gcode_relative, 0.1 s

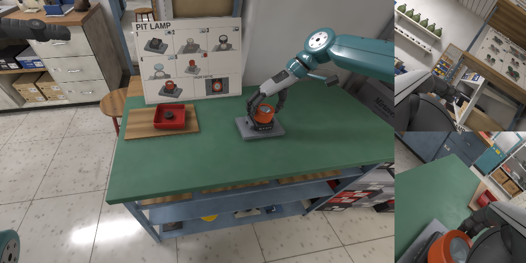R 562 -354 82, 0 0 -100, 12 99 0, 70, tips 15 4 124, 21 89 126, 4 89 126. L 513 103 402, 44 -90 -7, -86 -40 -31, 96, tips 15 12 123, 21 -106 124, 4 -106 125. Base. Camera 201 -21 454, 65 -18 -73, -27 -96 0

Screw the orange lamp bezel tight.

T1 G91 G1 X-0.1 Y0.6 Z-0.3 A0.0 B0.0 C11.6 S69.5
